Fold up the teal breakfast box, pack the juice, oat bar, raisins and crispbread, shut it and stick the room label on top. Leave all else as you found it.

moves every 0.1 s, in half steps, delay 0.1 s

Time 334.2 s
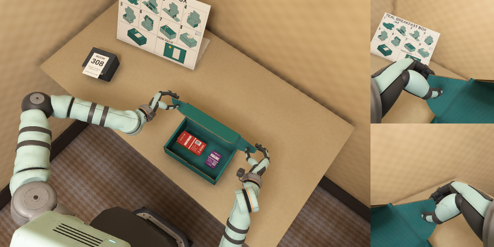C568 R553739321475543587596500527022t513522604i518557605m504555605e520759216 L486739367590543509510500401019t513477605i518445605m504445606e380696341

Rt500504500i500496500m500495500 L500498496500498500500t500495500i500506500m500506500
R499496497502502501500t500504500i500496500m500495500e504498497 L498498495t500494500i500506500m500506500
R498498495t500504500i500496500m500495500e507498495 L498496495500498500500t500494500i500506500m500506500
R496498494500504500500t500504500i500496500m500495500e507498495 L498496495500496500500t500499499i500501499m500506499
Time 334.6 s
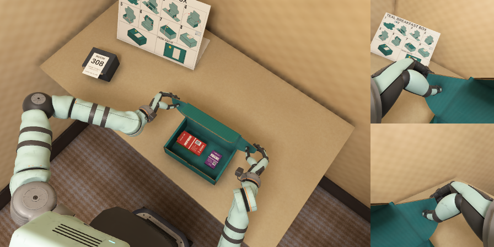C568 R553739321476542588597500526012t513526604i518552605m504550605e519759216 L486739366590543510511500401008t513472605i518451606m504452606e381696341

R496496494t500504500i500495500m500499500e507498495 L499498493500496500500t501492497i500505498m500502498
R496496494500504500500i500495500e505498494 L497498492500496500500t502481493i499510496m500504497
R495498493500504500500t500499500i500495500 L497496492500496500500t503473488i499515494m500507495
R493498492500506500500t500505498i500498499m500496498 L495496491500494500500t503473487i499513494m501509495
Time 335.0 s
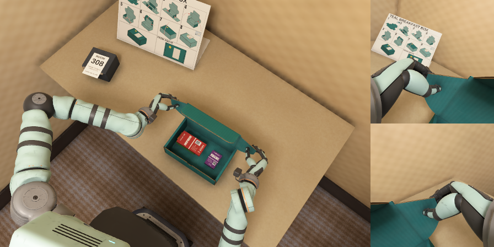C568 R552739320479542588597500523007t513529605i518547606m503549606e521759214 L486739365590543512514500401002t513470604i518456604m503453605e381696341

R489498490500508500500t501516494i499492496m500493497e487506500 L495496487501490498500m501509495
R485498486500512500500t503525489i499488494m500491496e486508497 L494496481503488499500t504476489m501510495
R478496482501516498500t503525488i499487494m501490495e477510497 L495496473502484501500
R470496483500520500500t504523489m501489494e470508501 L499496466500478500500
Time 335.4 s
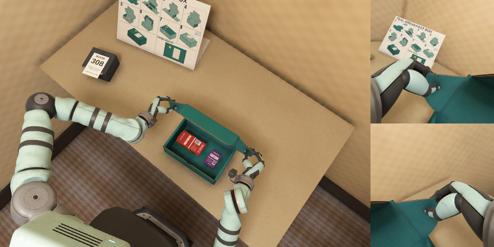C568 R550739318486543589599500515000t512533603i518543604m503548605e518760214 L484739363589542519521500402000t512467604i519457604m504453605e382697342

R464498487500524500500t504521490e467506508 L504496460500476500500
R462498492500526500500t504519491m500488494e464506514 L511498456500474500500
R458498499500524500500e464504522 L519498458500474500500t505480490i497513494m499512494
R457498506500524500500e467500526 L523498462500476500500
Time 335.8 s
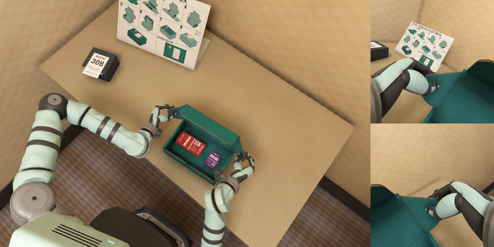C568 R543739315503543590600500497000t513535603i521544604m503546605e510762214 L485739355583542536539500408000t513465603i520455604m505454605e391699342

R464498509502522501500i496487493m501491496e471498531 L525498468500478500500i496514493m500509495
R471496510502518501500e475496528 L522498473502482501500
R478496509500512500500t502521490i496486493m501494497e479496525 L517496479502488501500t502477489i495514493m502505498
R483498507500508500500e485498517 L512496484500492500500
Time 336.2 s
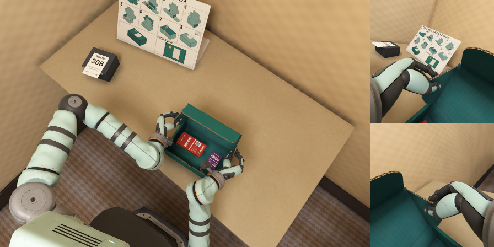C568 R537739317517542589598500481000t514533603i519545604m504544604e504762220 L489739350577542548553500415000t516467604i523456604m503458603e407699342

R484504496503504499500 L504502482501496498500
R482508487507500499500 L495508479504500496500
R478516480510496498500 L488516474505502494500
R478524478510496498500 L486524471504502491500e512512495
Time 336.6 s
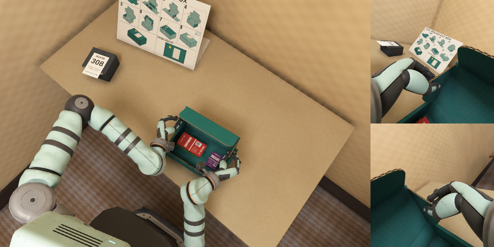C568 R534740315521539590597500477000t515533604i522545604m504543604e501763219 L488740347576539552556500417000t514466604i517455604m505455604e411699341

R478530476510498498500 L484532470505502489500
R478536478513498497500 L486538471507502490500
R478538480513496497500 L486542473506500492500t501479489m499508495
R483538485510494498500e510504458 L488542479504500491500
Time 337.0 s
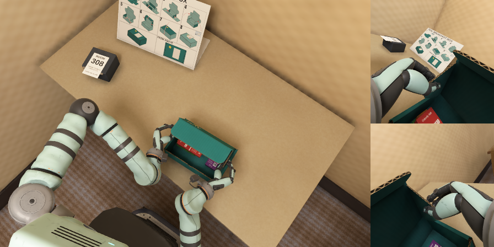C568 R530747309522529593597500477000t515533604i522545604m504544604e499765208 L484747341579530554556501417000t515466604i517455604m505455605e414702339

R485538490507496499500e512502468 L492540485504502491500
R487534494507496499500i494485492m500494497 L495536488504502493500
R490526497505496498500 L495528491503502495500
R493516501503496499500 L496520494
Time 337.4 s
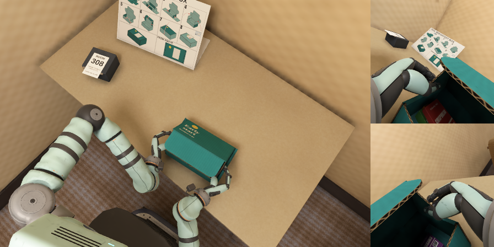C568 R528754306522522595597500478000t514533603i521544604m504544604e500766200 L482754338581522555556500417000t515466603i517455604m503455604e418708337

R496502504 L499506497
R499488506497498501500 L504490502496502503500t500478489i500514493
R502478510495498502500 L506480505496502504500e495482506
R501472512492498503500 L507474508496502504500
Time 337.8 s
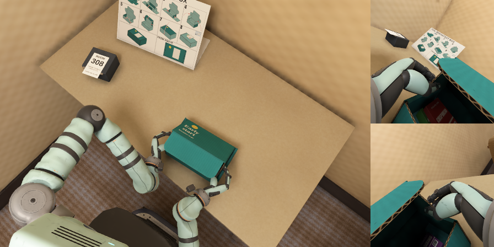C568 R528754306522522595597500478000t513533603i520544604m504545604e500766199 L482754338580522555556500417000t514466603i516456604m503455604e418709337

R503472513493498501500 L508474506496502504500
R504476511495496502500 L506478505496502504500t500479490
R501482507 L507482504
R499488506498498499500 L506486501
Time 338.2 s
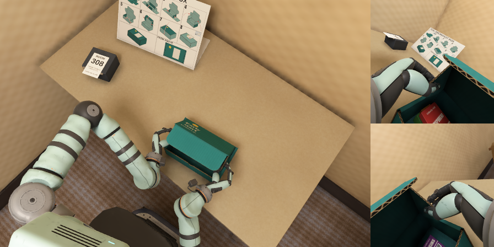C568 R530749308521526594598500478000t514533603i520544604m504544604e500765204 L483750340579527555557500418000t513466603i514455604m502455604e417705338

R498492504
L502494496500504500500
L502496496t499479490i502515493
hold
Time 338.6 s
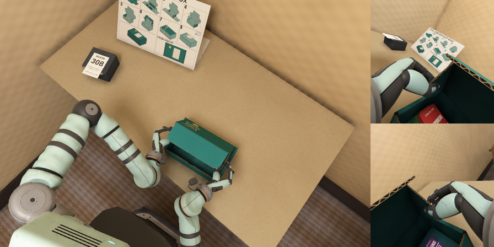C568 R530748309521527594598500478000t514533603i520544604m504544604e500765205 L484749341579528554556500417000t513466603i514455604m502455604e416704339

Rt502517493i496487494m500495498 Lt499484493i501512495m501506498
Rt501506498i498496498m500498499 Lt499494498i498505498m500502499
Rt500499500i501500500m500501500 Lt500501500i497500500m500499500
R497496501t500499500i502501500m500501500 Lt500501500i499499500m500498500
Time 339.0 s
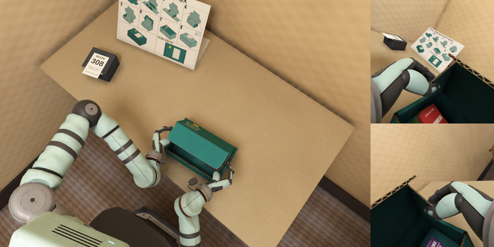C568 R530748309521527594598500478000t514533604i518545604m504545604e500765205 L484748341580528554556500417000t513467604i516455604m502455604e416704339

Rt500498500i501501500m500502500 Lt500502500i499498500m500498500
Rt500498500i501502500m500503500 Lt500502500i499498500m500497500
Rt500494500i501505500m500507500 Lt500506500i499495499m499493500
Rt499493500i499508500m500508500 Lt499507501i500492500m500491501
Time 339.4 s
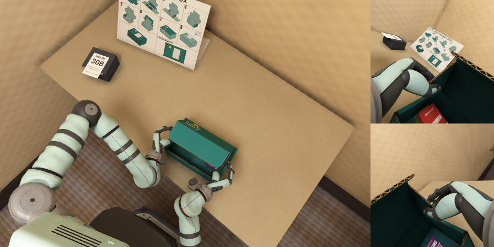C568 R530748309520527594598500479005t514530604i521549605m504548604e500765205 L484748340580527553555500417005t513469604i514451605m502452604e415704339

Ri499508500m500506501 Li502492500m501494501
Ri497507500m500504501 Lt499504501i502496501
Rt500498501i498501501 Li503500501
hold
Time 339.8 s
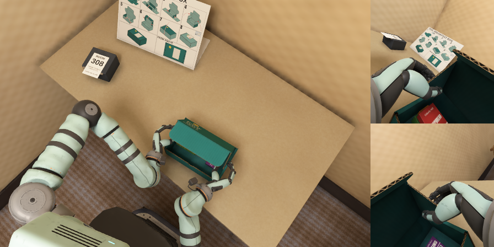C568 R530748309520527594598500479020t513524604i519558605m504555605e500765205 L484749340580527553555500417019t513476605i516443605m503445605e415704339

R496498494 L496496494t500501500
R486502473e495504479 L483500476
R481506453e494504457 L468506462
R493508443497492501500e513500437 L455506464499506502500
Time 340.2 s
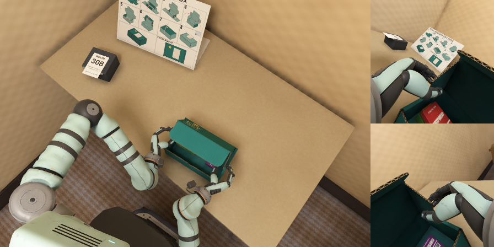C568 R528749305520527594598500479020t513523605i518556606m504556605e499766202 L482749337580527553555500417020t512477605i518445606m503445605e417703339

R516508441495482502500e543492423 L444506481497512505500e465490512
R548510443491470500500e591474411 L430506510497522510500e400490522
R569506451488462501500e625452410 L424506532497530510500e358478521
R546498471493474501500 L450504524495522506500
